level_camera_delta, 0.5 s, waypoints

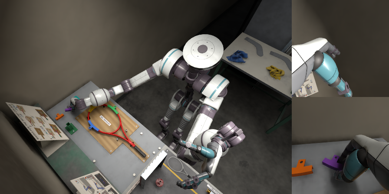R -632 1570 908, -40 91 -13, -32 0 95, 22, tips 21 28 153, 22 87 155, 9 55 93. L 168 692 179, -99 -16 -3, 2 -31 95, 119, tips 21 14 152, 30 -130 154, 6 -130 154. Base. Camera 1596, 4 83 56, 100 -5 0

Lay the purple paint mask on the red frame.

R500510500500500500500t500500500i499501500m500500500 L500499501500500500500t500500500m500500500 B499500500
